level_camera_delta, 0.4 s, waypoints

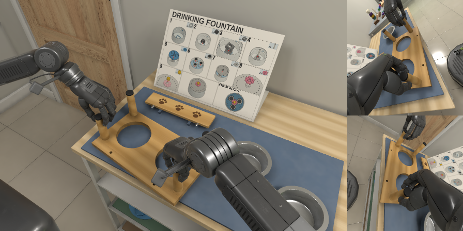R -4 574 360, 0 100 0, -51 0 86, 22, tips 15 29 124, 22 67 125, 3 65 125, -13 62 122, -28 64 109. L -239 573 549, 0 100 0, -94 0 34, 22, tips 15 -28 125, 21 -67 126, 4 -64 125, -12 -61 122, -28 -62 109. Base. Camera 681, -2 71 70, 100 2 0

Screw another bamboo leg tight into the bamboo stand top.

R500500500500412501512t499493500i500505500m500506500r500510500l500510500 L498500498501407501511t500506499i500495499m500494500r500489500l500489500 B500500500
